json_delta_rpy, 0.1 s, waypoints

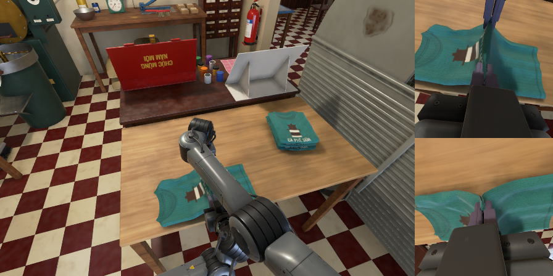R 686 -130 860, 0 0 -100, 0 -100 0, 7. L 541 -129 866, 85 0 -53, 0 -100 0, 7. Base. Head -16 46. Camera 237 -22 1508, 67 -19 -72, -28 -96 0

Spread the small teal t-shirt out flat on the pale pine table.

{"right": {"position": {"x": 0.0, "y": -0.1, "z": 9.5}, "rotation": {"roll": 0.1, "pitch": 0.4, "yaw": -0.4}, "grip": 0.04}, "left": {"position": {"x": -0.1, "y": -0.1, "z": 8.8}, "rotation": {"roll": 0.5, "pitch": 0.3, "yaw": -0.7}, "grip": 0.05}, "head": {"pan": -0.4, "tilt": 0.7}}
